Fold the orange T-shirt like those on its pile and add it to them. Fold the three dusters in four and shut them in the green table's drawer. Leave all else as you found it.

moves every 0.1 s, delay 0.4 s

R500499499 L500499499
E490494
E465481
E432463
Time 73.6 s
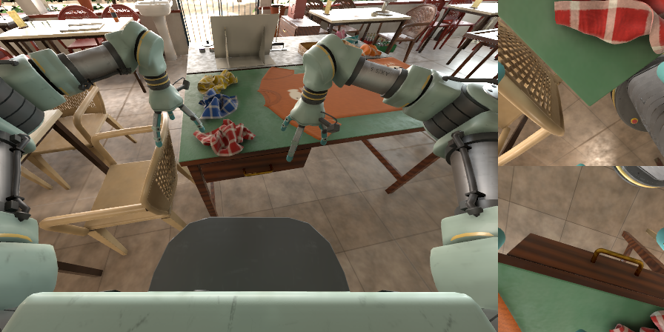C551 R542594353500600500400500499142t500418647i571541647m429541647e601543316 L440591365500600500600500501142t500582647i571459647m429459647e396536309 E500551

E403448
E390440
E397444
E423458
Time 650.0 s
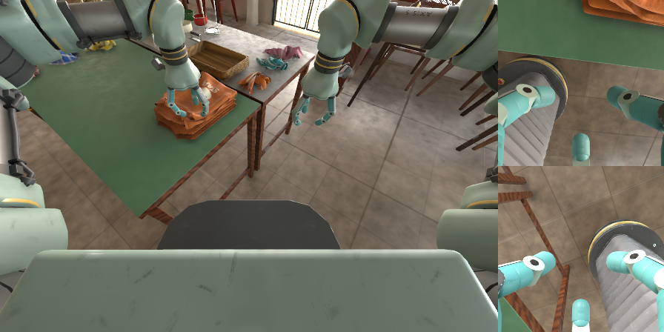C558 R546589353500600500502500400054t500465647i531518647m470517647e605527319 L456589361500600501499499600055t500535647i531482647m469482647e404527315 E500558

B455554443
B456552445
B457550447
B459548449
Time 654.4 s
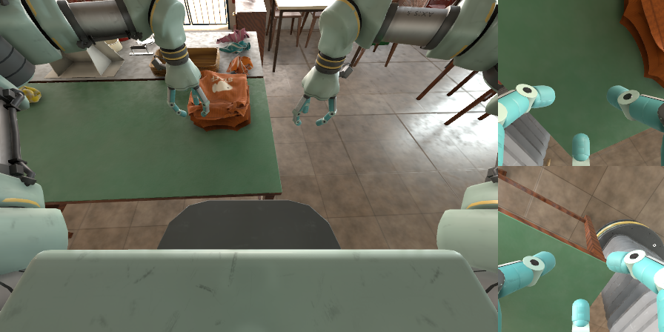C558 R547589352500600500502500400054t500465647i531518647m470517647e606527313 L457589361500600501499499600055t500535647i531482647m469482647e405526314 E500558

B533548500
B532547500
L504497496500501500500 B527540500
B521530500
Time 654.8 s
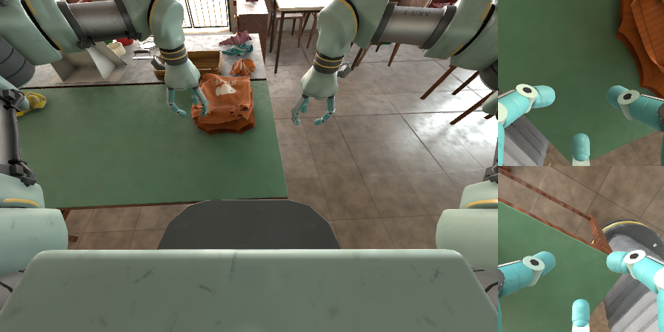C558 R545589353499600500502500400054t500465647i531518647m470517647e604527313 L455589362499600501499499600055t500535647i531482647m469482647e403527314 E500558

B512517500
hold
hold
L502498498
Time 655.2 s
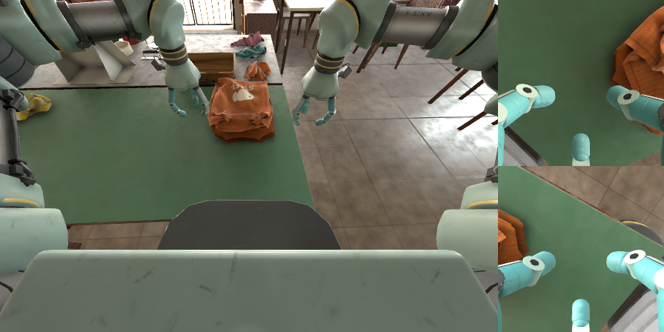C558 R547589351501600499502499400054t500465647i531518647m470517647e609526310 L457590360501600500499500600055t500535647i531482647m469482647e407526311 E500558

hold
hold
hold
hold
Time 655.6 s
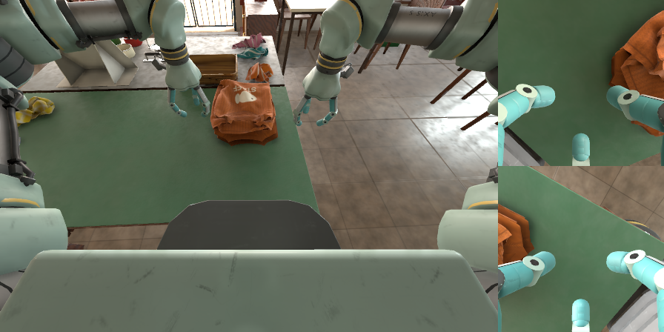C558 R547589352500600500502500400054t500465647i531518647m470517647e604527313 L456589361500600501499499600055t500535647i531482647m469482647e402526314 E500558

hold
hold
hold
hold
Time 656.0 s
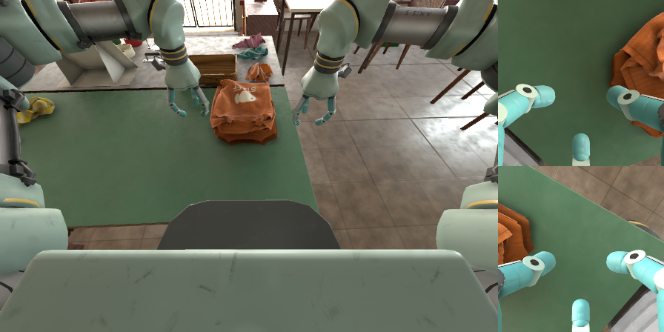C558 R546589352500600499502499400054t500465647i531518647m470517647e605527312 L456590361500600500499500600055t500535647i531482647m469482647e404527313 E500558

hold
hold
R496502505501500500500 L502502504501500500500
R491505512503499501500 L504505509503500499500
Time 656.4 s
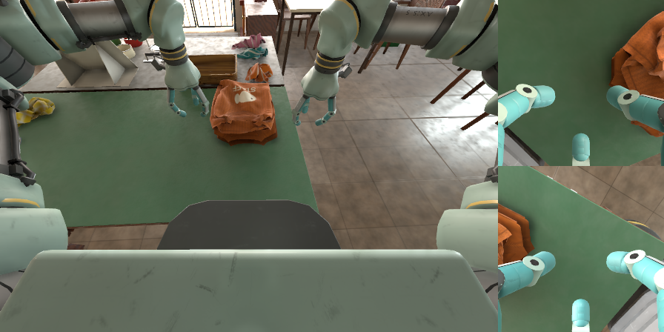C558 R546589352500600500502500400054t500465647i531518647m470517647e605527313 L456589361500600500499500600055t500535647i531482647m469482647e403527314 E500558

R485511522505499502500 L508511517505500499500
R480515530507498502500t500501500i499500500 L510515523507500498500t500499500i499501500m501501500
R476518535508498502500 L512518528508500498500
R475519538509498503500i499499500m501500500 L512519530508499498500
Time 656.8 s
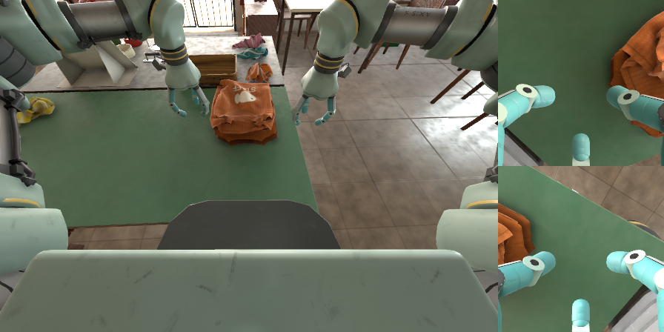C558 R546590353500600500502500400054t500465647i531518647m470517647e605527313 L456590362500600501499499600055t500535647i531482647m469482647e403527314 E500558

R474519538509498503500 L512518530508499498500
R474519538509498503500t500501500m501499500 L512518529509499498500t500499500i499501500m502501500
R474519537509498503500 L512518529509500497500i499500500m501500500
R475519537509498503500i499500500m501499500 L513519529509500497500m502501500
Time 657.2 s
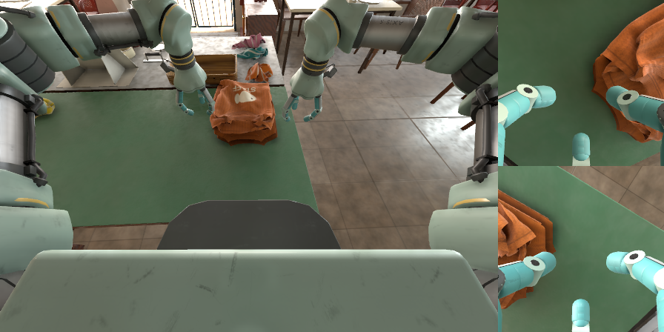C558 R539595363498600507504507400054t500465647i530518647m470517647e599530317 L459595370502600508499492600053t500535647i530483647m470483647e406530316 E500558

R475519538509498503500 L512519530509500498500m500500499
R476518537509498503500 L512519529509499498500
R479516532508498502500 L511516525507499498500
R483512524506499502500 L509512519506500498500
